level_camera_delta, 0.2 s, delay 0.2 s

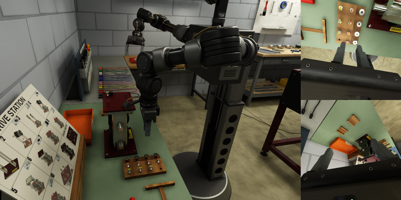R -107 271 1297, -15 88 -45, 95 0 -31, 100. L 4 444 632, 0 100 0, -17 0 98, 28. Camera 1394, 2 43 90, 100 -4 0

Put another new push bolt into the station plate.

R500500499500500500500 L522595454499436500500
